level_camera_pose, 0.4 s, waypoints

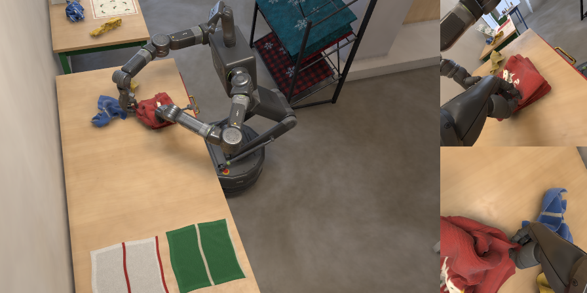R -355 1555 1471, 54 76 35, -64 65 -42, 0, tips 16 44 120, 21 58 124, 4 57 123, -13 59 122, -27 61 109. L -186 1539 1375, -5 99 10, 46 11 -88, 0, tips 18 -51 120, 29 -56 125, 5 -54 124, -12 -51 121, -27 -53 110. Base. Camera 2383, 5 78 62, 100 -6 0
R411889618554576535436565458000t500500500i500500500m500500500r500500500l500500500 L453885594495599510546511412000t500500500i500500500m500500500r500500500l500500500 B500500500

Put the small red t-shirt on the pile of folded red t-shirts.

R410889618552578535435563457000t502519491i499486495m501495498r500497500l500497500 L453884594t502478486i490520490m500507497r500499500l500498500 B500501500
